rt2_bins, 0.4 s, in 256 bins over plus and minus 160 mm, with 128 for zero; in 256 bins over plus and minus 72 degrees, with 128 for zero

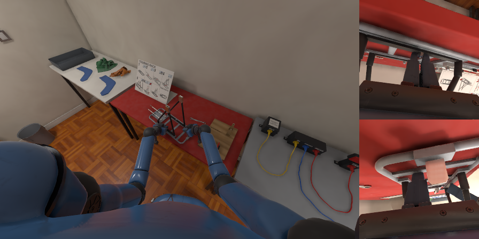R 615 58 24, 38 59 -71, -84 55 0, 0. L 611 208 34, 71 -21 -67, 29 96 0, 9. Base. Camera 102 12 805, 61 10 -78, 17 -99 0

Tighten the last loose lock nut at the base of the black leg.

0 128 128 128 128 128 128 254 128 128 128 128 129 105 255 128 128 128
